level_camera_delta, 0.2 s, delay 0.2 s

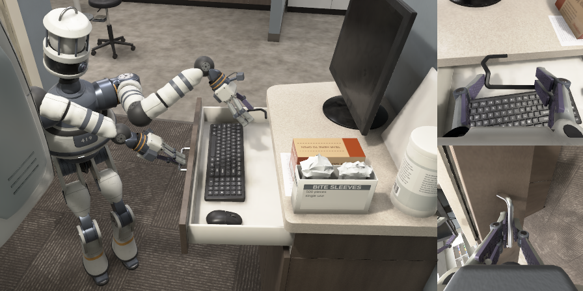R -138 897 1096, 78 61 15, -61 79 2, 9. L 107 771 1203, 67 72 -17, -16 -8 -98, 94. Camera 949, 0 60 80, 100 0 0

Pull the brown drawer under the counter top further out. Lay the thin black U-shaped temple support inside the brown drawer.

R500500501500500500491 L501535568502505507491
